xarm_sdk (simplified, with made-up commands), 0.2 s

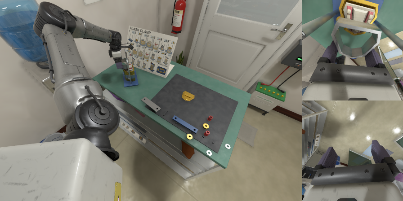R 479 -336 299, 0 0 -100, 0 -100 0, 94. L 37 814 163, 0 0 -100, 10 -100 0, 75. Base. Head 83 53. Camera 169 74 675, 7 60 -80, 99 -12 0
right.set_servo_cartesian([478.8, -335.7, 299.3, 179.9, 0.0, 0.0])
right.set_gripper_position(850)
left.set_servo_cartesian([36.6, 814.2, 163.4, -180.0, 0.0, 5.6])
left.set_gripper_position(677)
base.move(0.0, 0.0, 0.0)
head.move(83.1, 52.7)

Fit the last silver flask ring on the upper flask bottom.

right.set_servo_cartesian([478.8, -335.5, 299.3, 180.0, 0.0, 0.0])
left.set_servo_cartesian([51.9, 815.4, 162.4, -180.0, 0.0, 6.1])
left.set_gripper_position(587)
head.move(83.0, 52.7)
